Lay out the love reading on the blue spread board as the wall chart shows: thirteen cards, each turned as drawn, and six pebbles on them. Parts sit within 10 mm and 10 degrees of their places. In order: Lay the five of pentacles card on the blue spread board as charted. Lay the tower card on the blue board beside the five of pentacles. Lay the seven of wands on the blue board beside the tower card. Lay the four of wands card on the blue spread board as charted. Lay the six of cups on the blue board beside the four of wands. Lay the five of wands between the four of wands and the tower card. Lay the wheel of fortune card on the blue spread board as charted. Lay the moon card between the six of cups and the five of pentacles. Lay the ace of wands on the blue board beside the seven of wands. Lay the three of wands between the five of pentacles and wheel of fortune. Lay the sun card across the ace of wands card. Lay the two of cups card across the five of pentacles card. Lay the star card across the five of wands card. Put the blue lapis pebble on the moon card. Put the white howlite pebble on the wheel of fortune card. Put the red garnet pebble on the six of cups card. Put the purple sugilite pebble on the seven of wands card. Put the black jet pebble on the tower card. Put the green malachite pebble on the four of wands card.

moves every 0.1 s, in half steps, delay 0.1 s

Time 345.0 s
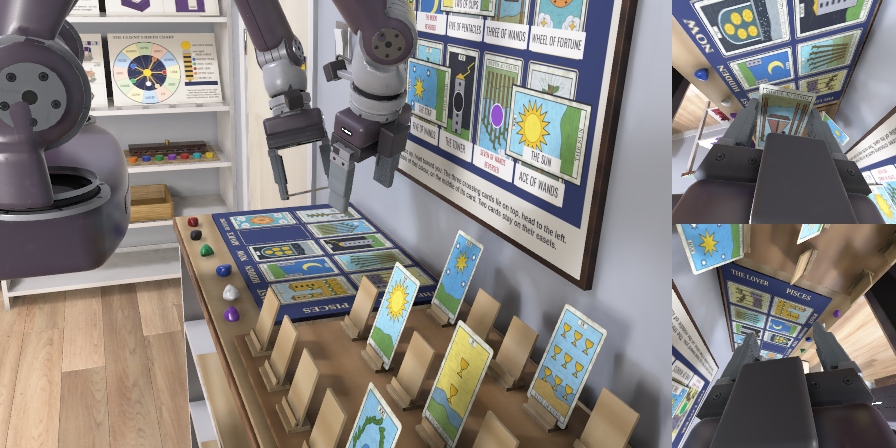C519 R511570472493594533436521426079e470468433 L491587524522593470596474492069e444474525

R521508448482438472500 L475530565536568494500
R521508448481438474500 L476530568536570499500
R522510446480438477500 L475532570531570503500
R525512445478438481500 L474534572528570506500
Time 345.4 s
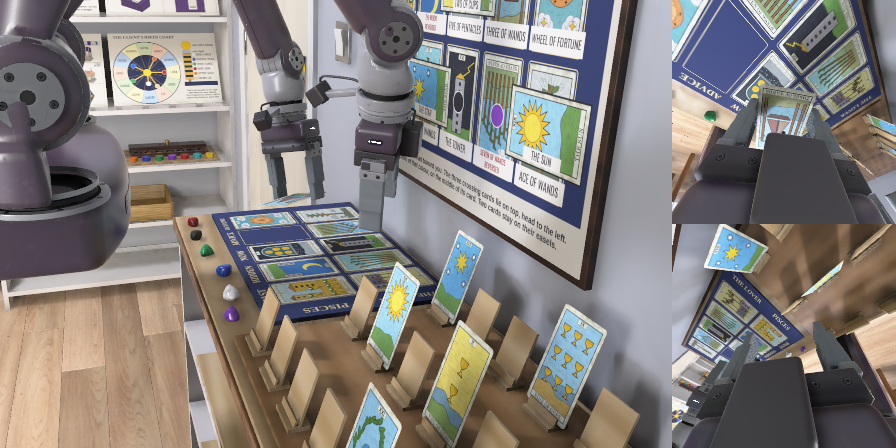C519 R517572460502598518486518403079e470468430 L485595541513598487574482435069e446479531

R527518442476436485500 L472540580524572509500
R525524441477440487500 L472546580521566512500
R519530454482456492500 L476548562516548509500
R513534471489476495500 L484544539510528507500
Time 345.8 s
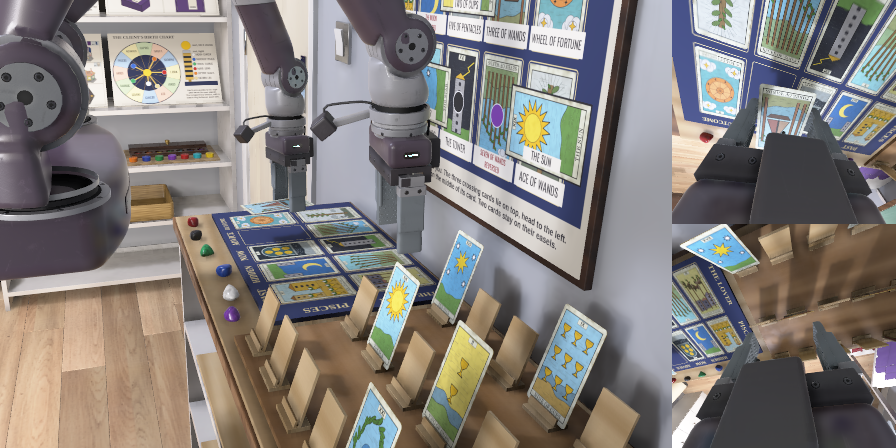C519 R522577448506600504528502404079e473471429 L480605557502600497537497407069e449487538

R505524485495490498500 L492528518505512504500
hold
hold
hold
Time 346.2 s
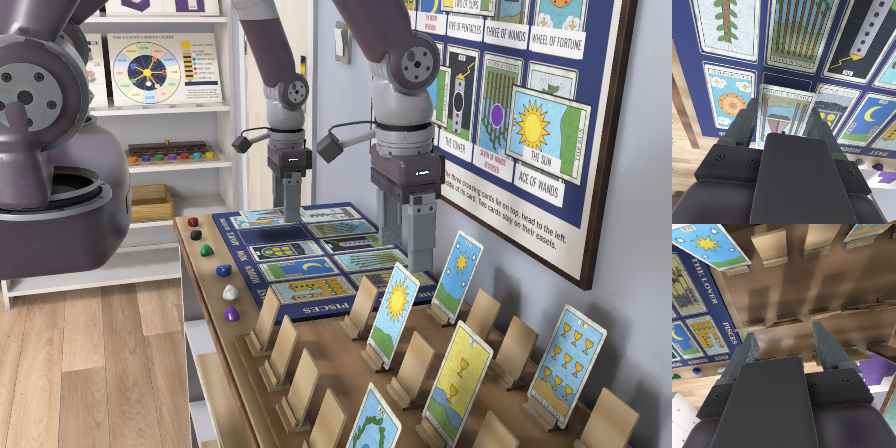C519 R523581447507600502533500405079e475473430 L479608559500600499532499405069e450490540

hold
hold
hold
hold
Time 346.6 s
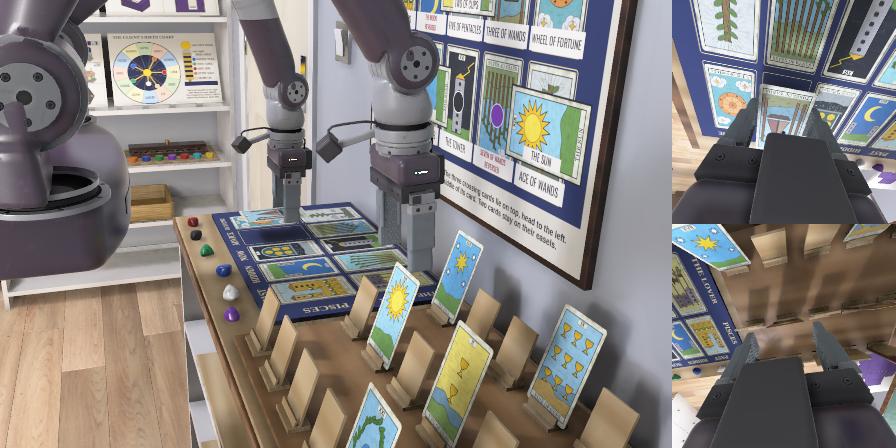C519 R523581447507600502532500405079e475473430 L479608559500600499532499405069e450490539

hold
R501498498
hold
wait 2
R499516497502500501500 L498514499
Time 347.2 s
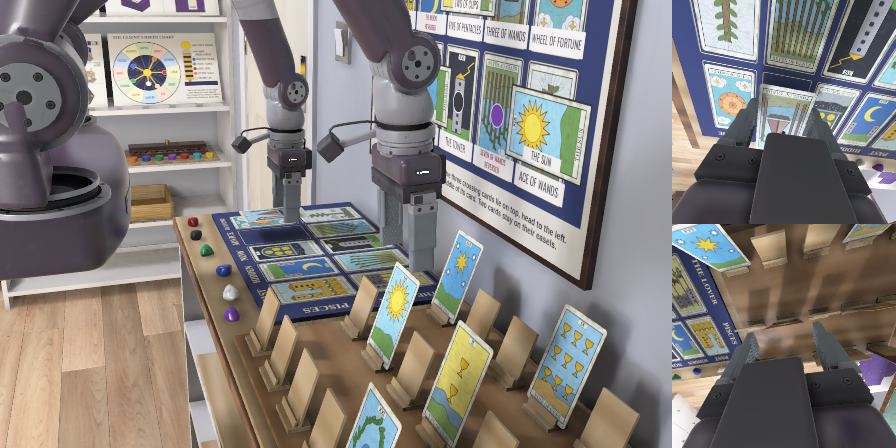C519 R524581447507600502532500405079e475473430 L479608559500600499532499405069e450490539

R501530498501498503500 L497528501502500501500
R503538499 L497536501
R502536501 L498534499
R498524499 L498522499
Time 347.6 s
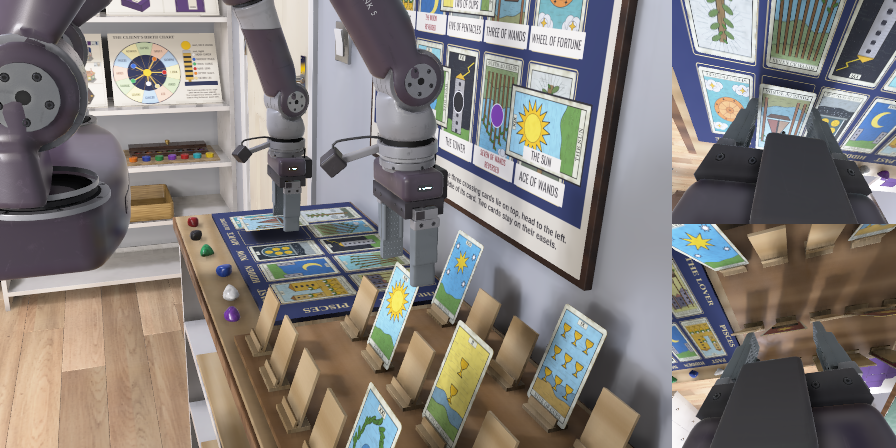C519 R524586446506600502533500406079e478476431 L479614560500600500532500405069e452494541

R498508499501500498500 L496508498
R496500498
hold
hold
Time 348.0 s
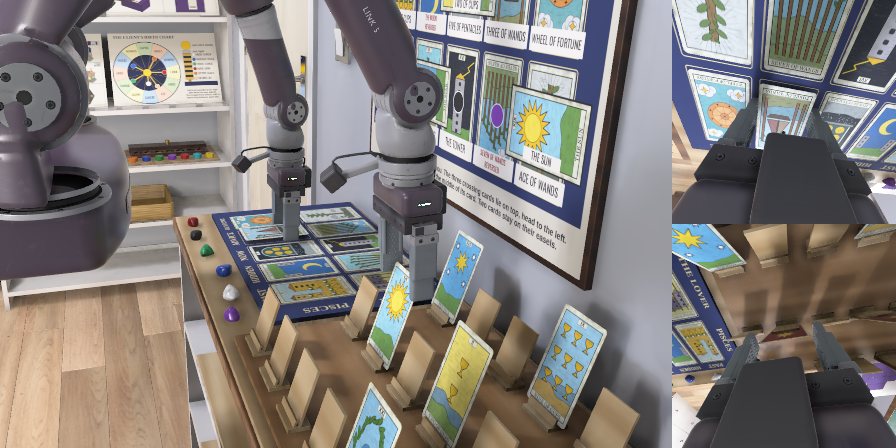C519 R524590447506600502533500406079e480478431 L479617559500600500532500405069e453497541

R500498500500500500489 L501498498501500498504
hold
L498498499
hold
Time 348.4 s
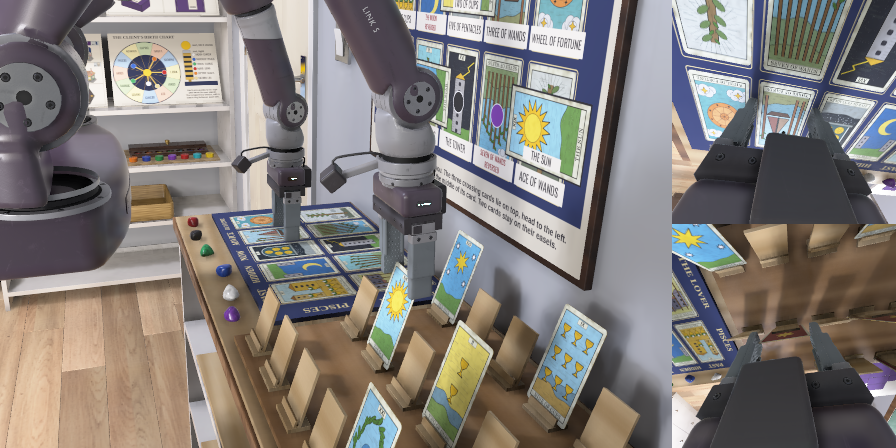C519 R524590447506600502533500406070e480478431 L479617559500600500532500405073e453497541

hold
L498498499499500502500
hold
hold
R501488498 L499478497
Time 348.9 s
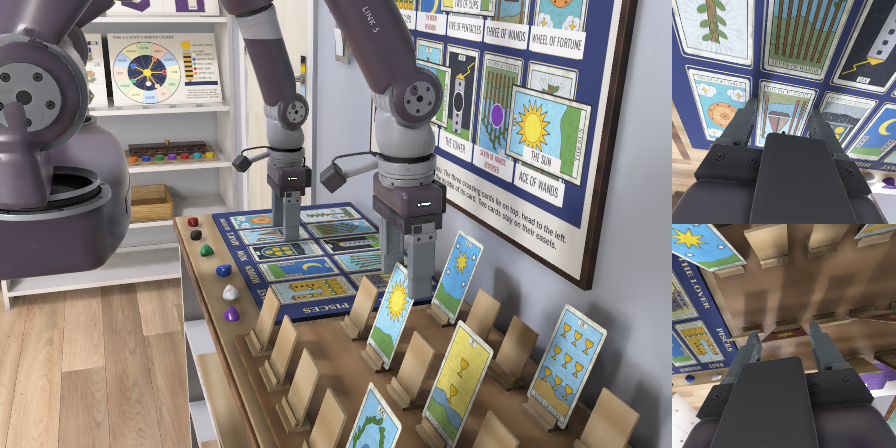C519 R524590447506600502533500406070e480478431 L479617560500600500532500405073e453497541

R501472498 L502458492501504498500
R489454495 L511438467497520492500
R475442493504506502500 L519428440491540487505
R455432506515532505500 L525428421489556482500
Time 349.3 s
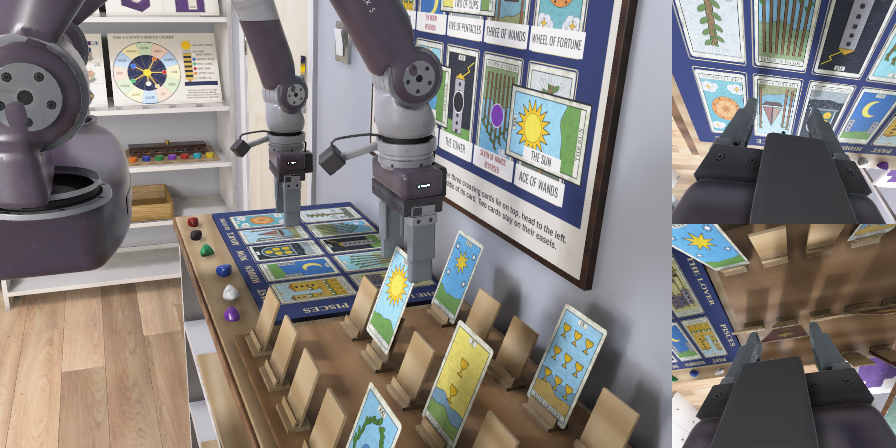C519 R523583446506600503533501406070e477475430 L481607555504600498522498403073e450490538

R443434524526558510500 L528436414486566478500
R448454547531570519500 L527446418485570475500
R458474567532574526500 L527448422484570473500
R469490574530572531500e498502504 L527450422487570472500e484474477
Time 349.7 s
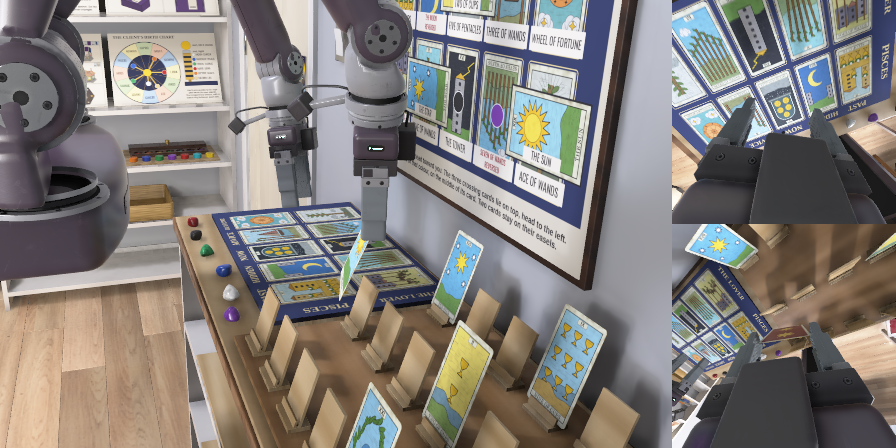C519 R511571455501597523482523404070e466465426 L487592535517597482466489407078e444478528

R473496573527570537500 L525450421487568470500
R475500574525568542500 L525446417486568469500
R476502577522566548500 L526442411484568468500
R479510579518564552500 L527444407485562471500
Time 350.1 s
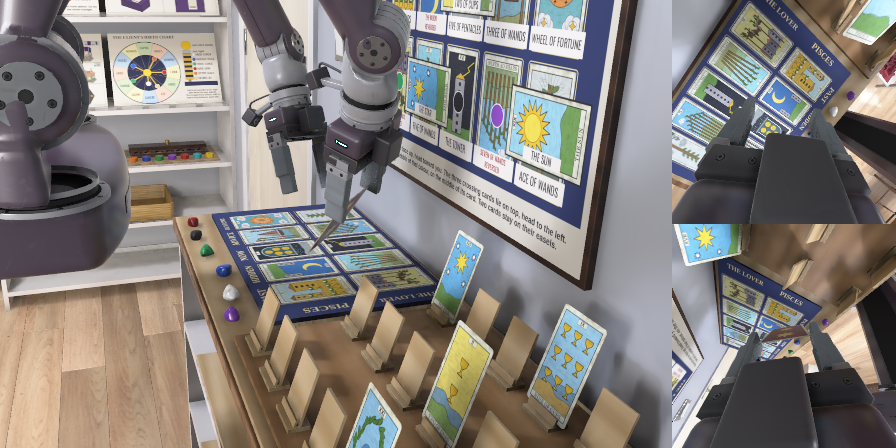C519 R507571470491591540437525427070e468467429 L493582520524591466427494432078e441474523

R482516582513558552500 L526452409487552476500
R486518573509542544500 L521476426489534486500
R492518556505524528500 L514498451493516497500
R495512531502512514500 L505504476
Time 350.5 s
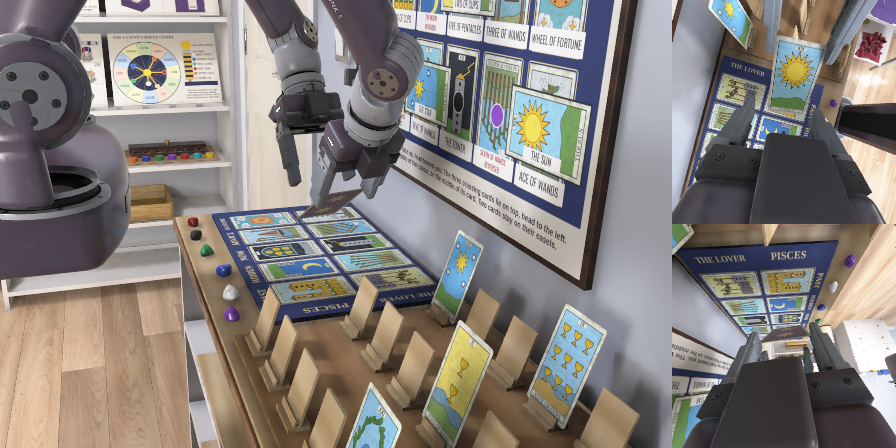C519 R504574485477582552410502456070e475474435 L498575503522585452409501459078e441473517

hold
L497498497
R498498499
hold
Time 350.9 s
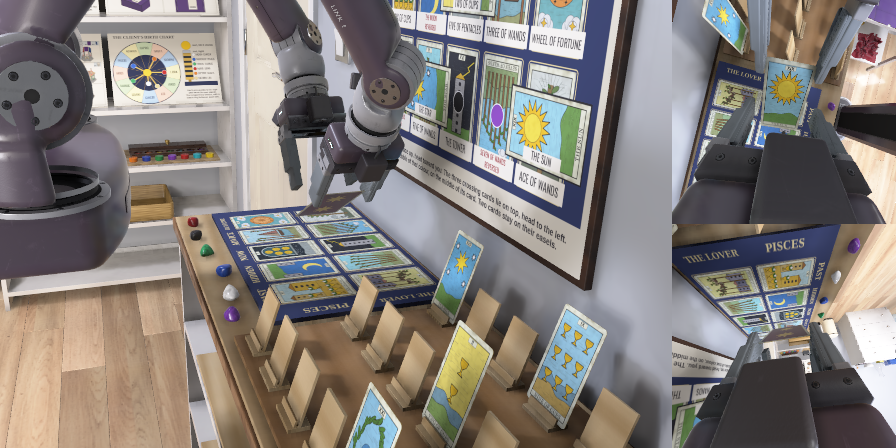C519 R503575488476581553409499459070e477477437 L498576501521584451408500460078e443474517

hold
hold
hold
L502508492
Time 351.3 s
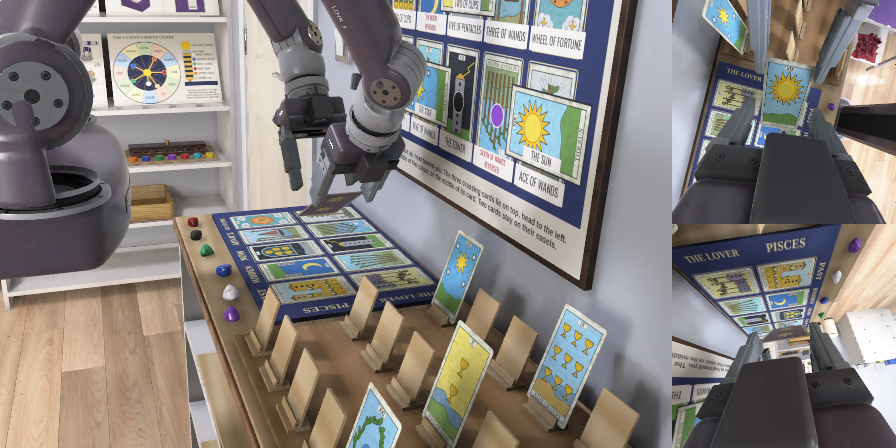C519 R504575488476581553409499459070e477477437 L499576501521584450408500460078e443474517

L506520483
L507528481
L506528483
L503516488
